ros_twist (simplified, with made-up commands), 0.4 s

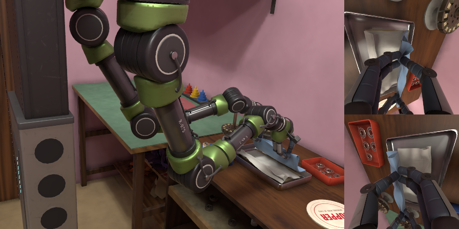R 723 -97 900, 42 0 -91, -91 0 -42, 0, tips 0 -13 143, 12 0 143, -12 -2 145. L 731 59 905, 42 0 -91, 91 -1 42, 0, tips 0 5 145, 12 -9 146, -12 -9 147. Base. Camera -225 -844 1445, 48 81 -35, 87 -49 6

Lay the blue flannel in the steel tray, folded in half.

right_twist: {linear: {x: -0.044, y: 0.000, z: -0.034}, angular: {x: -0.01, y: 0.04, z: 0.00}}
right_gripper: {position: 0.000}
right_thumb: {thumb_x: 0.000, thumb_y: 0.000, thumb_z: 0.000}
right_index: {index_x: 0.000, index_y: 0.000, index_z: 0.000}
right_middle: {middle_x: 0.000, middle_y: 0.000, middle_z: 0.000}
left_twist: {linear: {x: -0.042, y: 0.001, z: -0.035}, angular: {x: 0.01, y: 0.05, z: 0.00}}
left_gripper: {position: 0.000}
left_thumb: {thumb_x: 0.000, thumb_y: 0.000, thumb_z: 0.000}
left_index: {index_x: 0.000, index_y: 0.000, index_z: 0.000}
left_middle: {middle_x: 0.000, middle_y: 0.000, middle_z: 0.000}
cmd_vel: {linear: {x: 0.000, y: 0.000}, angular: {z: 0.000}}
